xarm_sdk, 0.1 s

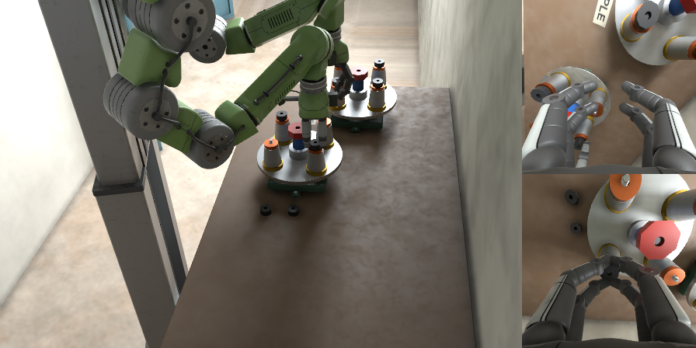R 336 -23 147, 0 0 -100, 16 99 0, 0, tips 19 -2 145, 18 4 145, -18 6 146, -18 -4 146. L 397 144 178, 0 0 -100, 100 8 0, 33, tips 18 24 147, 18 -25 147, -18 -24 147, -18 24 146. Base. Camera 200 -1133 960, 0 78 -63, 99 -7 -8
right.set_servo_cartesian([336.1, -22.7, 147.0, -179.8, 0.2, 170.8])
right.set_gripper_position(0)
right.move_thumb(19.5, -2.2, 144.8)
right.move_index(18.4, 4.4, 144.9)
right.move_middle(-18.4, 6.3, 145.6)
right.move_ring(-18.4, -3.9, 145.6)
left.set_servo_cartesian([396.8, 144.1, 177.9, -180.0, -0.1, 94.5])
left.set_gripper_position(223)
left.move_thumb(18.5, 24.4, 146.7)
left.move_index(18.4, -24.6, 146.8)
left.move_middle(-18.4, -24.2, 146.5)
left.move_ring(-18.4, 24.3, 146.5)
base.move(0.0, 0.0, 0.0)

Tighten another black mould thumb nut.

right.set_servo_cartesian([336.8, -21.5, 147.7, -180.0, -0.3, 139.8])
right.move_thumb(18.9, 4.4, 141.4)
right.move_index(18.4, -5.8, 140.0)
right.move_middle(-18.4, -4.1, 141.0)
right.move_ring(-18.4, 7.4, 140.0)
left.set_servo_cartesian([397.5, 144.3, 177.6, -180.0, -0.1, 94.5])
left.move_thumb(18.1, 24.5, 146.2)
left.move_index(18.4, -25.3, 146.8)
left.move_middle(-18.4, -23.7, 146.6)
left.move_ring(-18.4, 23.7, 146.6)
base.move(0.0, 0.1, 0.0)
